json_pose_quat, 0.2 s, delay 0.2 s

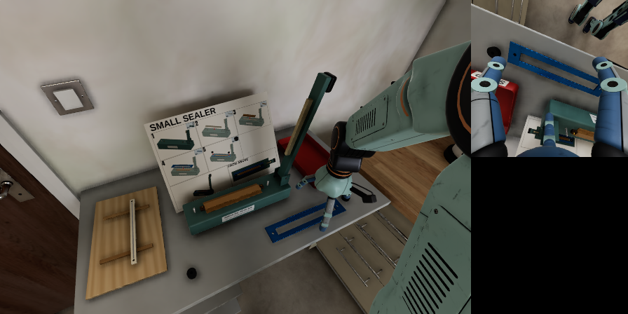R 314 -167 90, 3 -5 -100, 3 100 -5, 142, tips 0 -81 147, 70 41 147, -71 41 147. Base. Camera 50 186 635, 67 -21 -71, -30 -96 0
{"arm": {"position": [0.314, -0.167, 0.090], "rotation": [0.014, 0.017, 0.999, -0.026], "gripper": 0.142, "thumb": [0.000, -0.081, 0.147], "index": [0.070, 0.041, 0.147], "middle": [-0.071, 0.041, 0.147]}, "base": [0.000, 0.000, 0.000]}

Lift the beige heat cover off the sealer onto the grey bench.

{"arm": {"position": [0.315, -0.152, 0.113], "rotation": [0.014, 0.026, 0.999, -0.026], "gripper": 0.123, "thumb": [0.000, -0.069, 0.147], "index": [0.060, 0.035, 0.147], "middle": [-0.060, 0.035, 0.147]}}
